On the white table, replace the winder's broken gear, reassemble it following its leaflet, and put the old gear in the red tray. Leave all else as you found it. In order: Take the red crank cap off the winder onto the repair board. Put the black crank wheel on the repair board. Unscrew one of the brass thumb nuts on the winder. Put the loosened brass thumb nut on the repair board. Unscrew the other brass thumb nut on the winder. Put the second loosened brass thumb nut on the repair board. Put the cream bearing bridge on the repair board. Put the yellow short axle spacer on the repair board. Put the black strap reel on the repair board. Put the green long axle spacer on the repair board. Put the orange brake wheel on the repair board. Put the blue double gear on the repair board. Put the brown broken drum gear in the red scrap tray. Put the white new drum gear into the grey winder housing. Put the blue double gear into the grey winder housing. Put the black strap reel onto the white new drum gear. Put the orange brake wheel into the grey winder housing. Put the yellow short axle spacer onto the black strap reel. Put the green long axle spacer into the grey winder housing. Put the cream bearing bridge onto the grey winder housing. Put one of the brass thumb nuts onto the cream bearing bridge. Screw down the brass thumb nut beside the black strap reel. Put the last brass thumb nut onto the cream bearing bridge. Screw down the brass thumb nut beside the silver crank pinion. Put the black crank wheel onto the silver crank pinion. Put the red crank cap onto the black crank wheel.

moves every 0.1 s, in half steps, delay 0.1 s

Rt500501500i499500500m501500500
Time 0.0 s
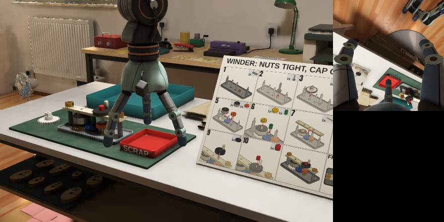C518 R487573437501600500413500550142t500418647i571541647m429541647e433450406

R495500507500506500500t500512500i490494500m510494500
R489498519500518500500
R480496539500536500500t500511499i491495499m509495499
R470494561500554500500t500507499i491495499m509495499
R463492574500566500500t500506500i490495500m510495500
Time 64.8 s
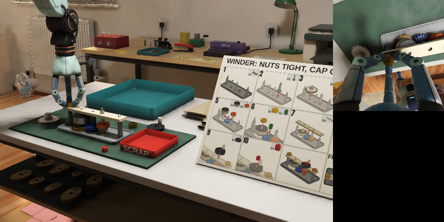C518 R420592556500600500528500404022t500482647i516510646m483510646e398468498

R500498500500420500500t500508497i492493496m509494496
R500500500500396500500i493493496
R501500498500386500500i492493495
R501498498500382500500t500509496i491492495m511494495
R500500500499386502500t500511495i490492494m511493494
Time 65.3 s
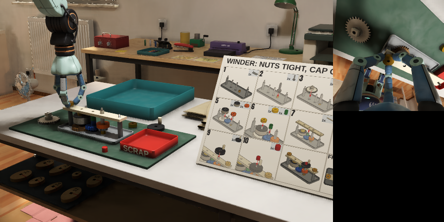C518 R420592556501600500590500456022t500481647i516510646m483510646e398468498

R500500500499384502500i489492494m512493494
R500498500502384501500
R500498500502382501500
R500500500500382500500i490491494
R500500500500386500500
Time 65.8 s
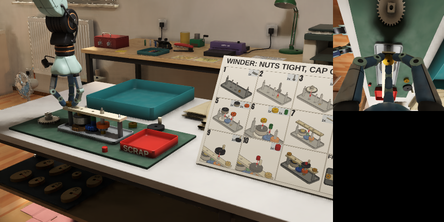C518 R420592556500600500581500558022t500482647i516510646m483510646e398468498

R500498500500382500500
R502498501500382500500
R500500500500384500500
R500500500499386502500
R500498500499384502500
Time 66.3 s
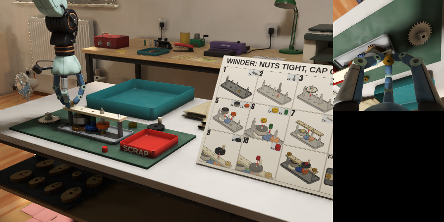C518 R420592556500600500474500597022t500482647i516509646m484510646e398468498

R500498500500384500500
R500500500502382501500
R500498500502384501500
R500498500500384500500
R500500500500382500500
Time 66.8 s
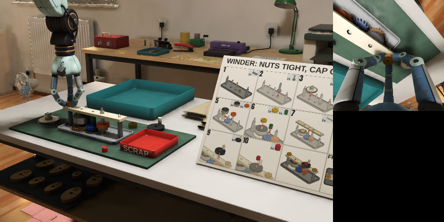C518 R420591556500600500402500522022t500482647i516509646m484510646e398468498

R500500500500384500500
R500498500500388500500
R500498500500408500500
R500500500500432500500t500508497i492493496m508494496
R500500500500462500500t500503499i497498499m503498499
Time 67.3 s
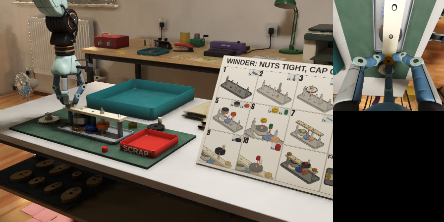C518 R420591556500600500419500441022t500482647i516509646m484510646e398468498

Rt500499500i501501500m499501500
Rt500497500i503501500m497502500
R500500500t500495500i504502500m496502500
Rt500493500i505502500m495503500
Rt500495499m497501500
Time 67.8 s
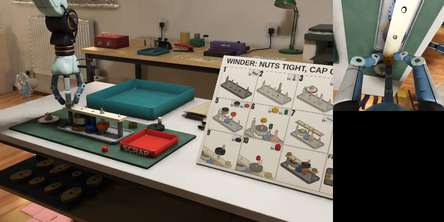C518 R420591556501600500426500433032t500476647i520512647m479513646e398468498

Rt500498499i502501500
R500500500500504500500
R500500500500524500500
R500500500500550500500
R500500500500580500500
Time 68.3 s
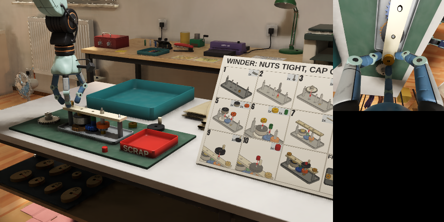C518 R420591556500600500418500443035t500474646i522513647m478513646e398468498

R500500500500602500500
R500500500500612500500
R500500500500614500500
R500500500500616500500
R500500500500614500500
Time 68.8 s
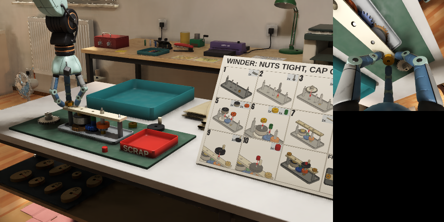C518 R420591556500600500411500545035t500474646i522513647m478513646e398468498

R500500500498616499500
R500500500498612499500
R500500500500614500500
R500500500500614500500
R500500500500614500500
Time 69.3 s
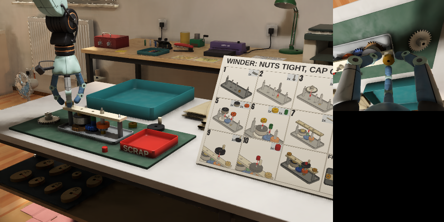C518 R420591556500600500486500599035t500474646i522513647m478513646e398468498

R500500500500616500500
R500500500500614500500
R500500500500614500500
R500500500500612500500
R500500500498614499500
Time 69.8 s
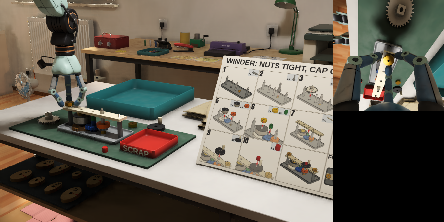C518 R420591556500600500586500551035t500474646i522513647m478513646e398468498

R500500500498614499500
R500500500501614498500
R500500500501616498500
R500500500500612500500
R500500500500590500500
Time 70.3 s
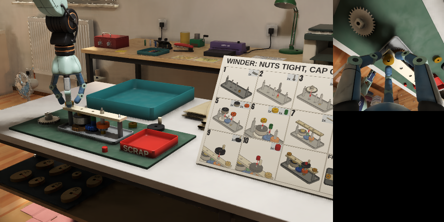C518 R420591556500600500586500450035t500474646i522513647m478513646e398468498

R500500500500564500500t500504500i495497500m504498500
R500500500500536500500
Rt500504500m504498500
Rt500504500i495497500m504498500
Rt500504500i495497500m504498500
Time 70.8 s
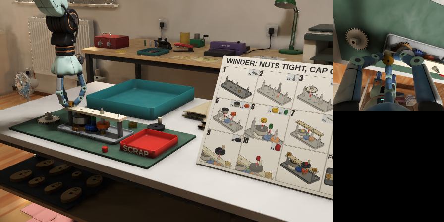C518 R420591556500600500567500426026t500479646i517510647m482511646e399468498

Rt500504500i499500499m501499500
Rt500501499i496498497m503498498
Rt500505497i491495495m508495496
Rt500508496i487492494m512493494
Rt500509496i487492494m512493494
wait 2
R500498500500476500500
R500498500500448500500
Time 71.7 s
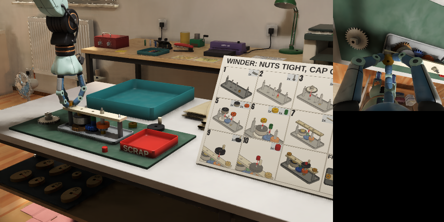C518 R420591556500600500567500426022t500481646i515509646m484510646e399468498

R498498499500420500500
R498498499500400500500
R498498499500388500500
R500498500500386500500
R500498500499384502500
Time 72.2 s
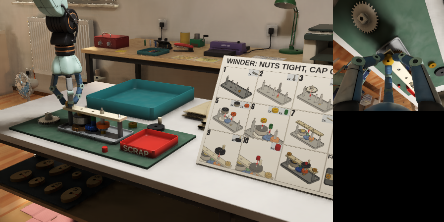C518 R420591556500600500600500493022t500481646i515510646m483510646e398468498

R500498500499386502500
R501498498500386500500i489491494
R501498498502384501500
R501498498499386502500
R501498498500388500500
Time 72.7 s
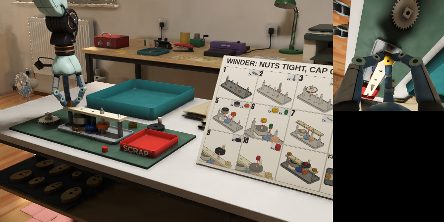C518 R420591556500600500553500585022t500481646i515509646m483509646e398468498

R500500500500384500500
R501498498500382500500
R501498498500388500500
R501500498500384500500
R503498499500386500500
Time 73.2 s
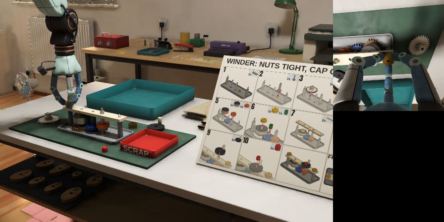C518 R420591556500600500442500582022t500481646i516509647m484510646e398468498

R502498501500386500500
R502498501500386500500
R502498501500386500500
R502498501500386500500
R502498501500388500500
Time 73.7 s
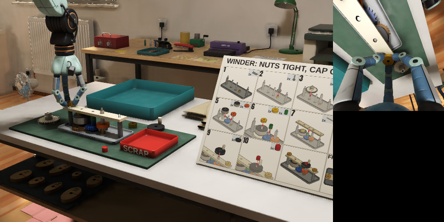C518 R420591556500600500400500500022t500481646i516509647m484510646e398468498

R502498501502410501500
R502498501502434501500t500506497i491493495m508495496
R502498501500464500500t500502499i497497499m503498499
Rt500499500i501500500m499501500
R499500502t500497500i503501500m498502500
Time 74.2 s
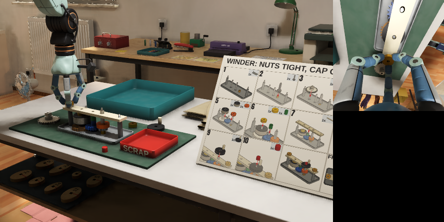C518 R420591555500600500426500433023t500480646i516510647m483510646e398468497

Rt500496500i504502500m497502500
Rt500496500
Rt500499500m498501500
Rt500499501i503501500
R500500500500504500500m499500500
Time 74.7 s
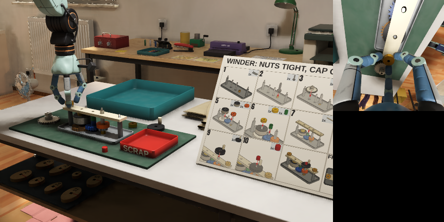C518 R420591556500600500426500433031t500476646i520512647m480512646e398468498

R500500500500524500500t500499500
R500500500500550500500t500499500m499500500
R500500500500580500500
R500500500500602500500
R500500500500612500500
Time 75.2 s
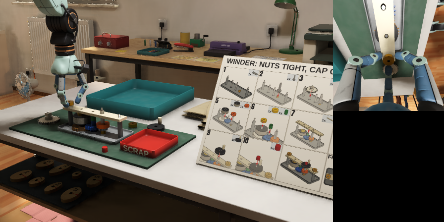C518 R420591556500600500404500472034t500475646i522513647m479512646e398468498

R500500500498616499500
R500500500498614499500
R500500500500612500500
R500500500500616500500
R500500500500614500500
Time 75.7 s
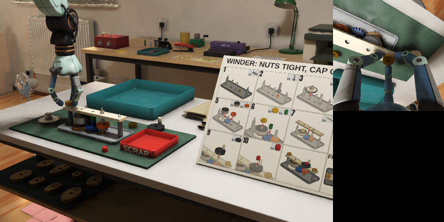C518 R420591556500600500438500578034t500475646i522513647m478512646e398468498

R500500500498614499500
R500500500498612499500
R500500500500614500500
R500500500501616498500
R500500500501616498500
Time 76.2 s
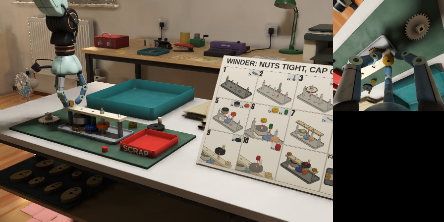C518 R420591556500600500538500592034t500475646i522513647m478512646e398468498

R500500500500614500500
R500500500500614500500
R500500500500614500500
R500500500500614500500
R501500498500614500500
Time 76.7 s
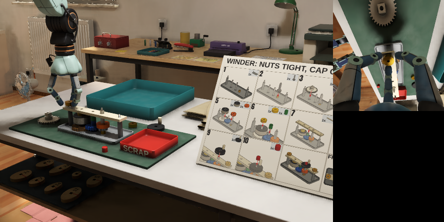C518 R420591556500600500598500521034t500475646i522513647m478512646e398468498

R500500500500614500500
R500498500500608500500
R500500500498592499500
R500500500498566499500t500505500i495497499m504498500
R500500500500536500500
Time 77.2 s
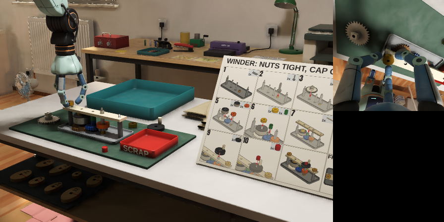C518 R420591556500600499571500429033t500476647i521512647m479512646e398468498

Rt500505500i495497500m504498500
R500500500t500505500i496498500m504498500
Rt500501500i496498500m504498500
Rt500501499i498499499m501499499
Rt500505498i494496497m506496497
Rt500509496i489493494m510494494
Rt500511495i487492493m512493493
Rt500510496m512493494
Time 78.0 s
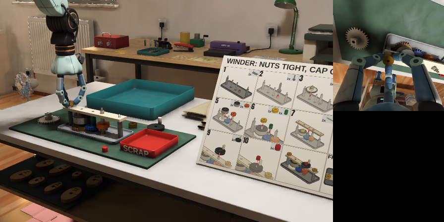C518 R420591556500600500567500426022t500481646i516510646m484510646e398468497

Rm511493495
Rt500509496
hold
R500500500500496500500
R500500500500476500500
R500500500500450500500
R500500500500422500500
R500498500500396500500
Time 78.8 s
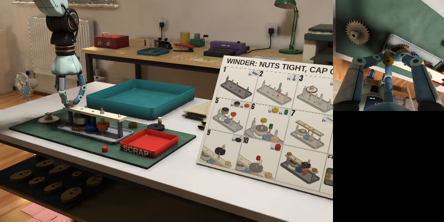C518 R420591556500600500584500446022t500481646i516510646m483509646e398468498

R500498500500388500500i489491494
R500500500502386501500
R500500500502388501500
R500498500500386500500
R500500500500384500500
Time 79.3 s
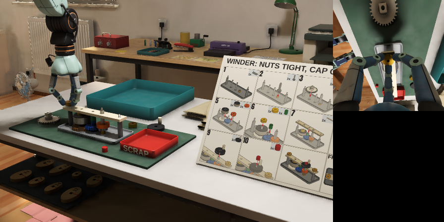C518 R420591556500600500589500545022t500481646i516510646m484509646e398468497

R500500500499386502500
R501498498499386502500
R500500500500386500500
R500500500500384500500
R501498498500388500500
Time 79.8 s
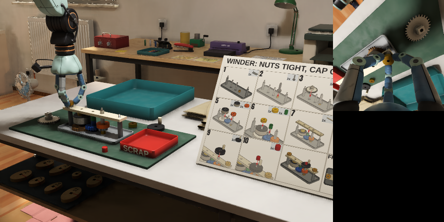C518 R420591556500600500503500600022t500481646i516510646m484509646e398468498

R501500498500384500500
R500500500500386500500
R500500500499386502500
R502500501499384502500
R502500501502386501500i490491494
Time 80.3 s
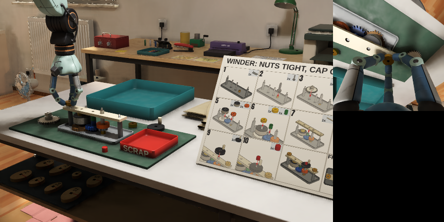C518 R420591556500600499409500542021t500481646i516510646m484509646e398468498

R500498500502384501500
R500498500500384500500
R500500500500390500500
R500500500500410500500
R500500500500434500500
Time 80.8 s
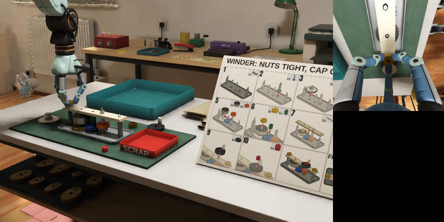C518 R420591556500600500412500452022t500481646i516509646m484510646e398468497

R500500500500462500500
hold
hold
hold
R502498501
R502492501
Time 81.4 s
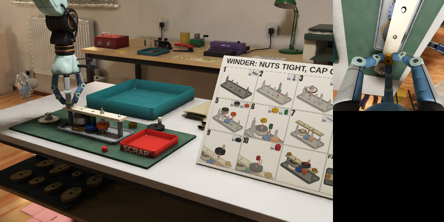C518 R420591556500600499426500433022t500481646i516509646m484510646e398468498

R500488500
R500488500
R500490500i489492494m510492495
R500494500
hold
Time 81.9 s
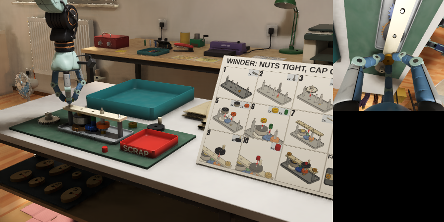C518 R420588556500600500426500433022t500481646i516509646m484509646e398466496

hold
R503494503500508500500
R509490510500522500500
R521500524500548500500
R533516539500574500500
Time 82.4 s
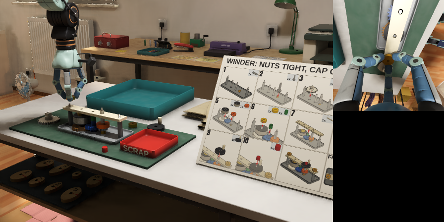C518 R421587557500600500418500443022t500481646i516509646m484509646e398466496

R539530550500592500500
R544538554501604498500
R543544552499608497500
R539546546501604498500
R530550534501594498500
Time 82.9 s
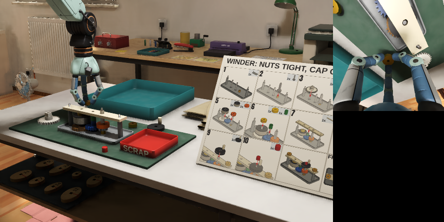C518 R432596570500600499404501528022t500481646i516509646m484509646e404480506

R521548524501580498500
R512542515501562498500
R504536506501548498500
R502528501501528498500m509492494
R500516500
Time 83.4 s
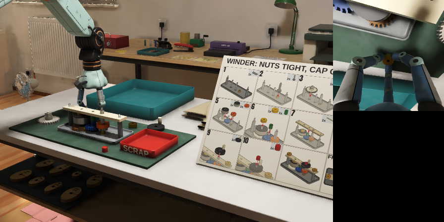C518 R436609575501600498439502580022t500481646i516509646m484509646e408495512

R500508500
R500502500502500501500
hold
hold
Rt500508497i492494496m507494497
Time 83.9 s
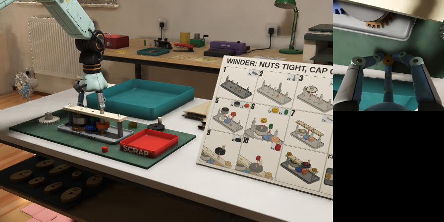C518 R436610575500600499440501580022t500480646i516509646m484509646e408495512

Rt500503499i497498499m502498499
Rt500499500i501501500m499501500
Rt500497500i503502500m497502500
Rt500495500i504502500m496502500
Rt500494500i506503500m495503500
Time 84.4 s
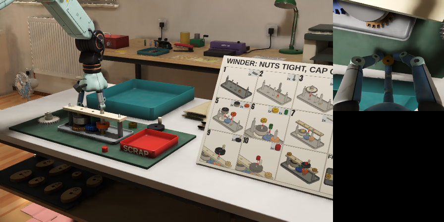C518 R436610575500600499440501580028t500477647i519510646m481510646e408495512

Rt500496500
Ri503502500
R500498500i501501500
R500488500
R501474498500504500500
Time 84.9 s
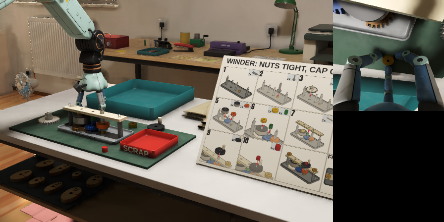C518 R436609575500600499440501580037t500473647i523513647m477513646e408495512

R502452488500528500500
R505436474500554500500t500494500i505503500m495504501
R509432450500574500500t500489500i510506500m490506501
R514440426500584500500
R518448413500588500500
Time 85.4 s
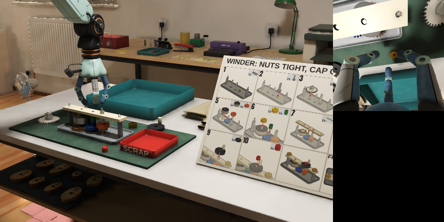C518 R438593565501600500487500599055t500464647i531517647m470517647e407478503

R520458409497588501500
R517470417497576501500
R513480433498562499500
R509492452500546500500
R506502472499528502500
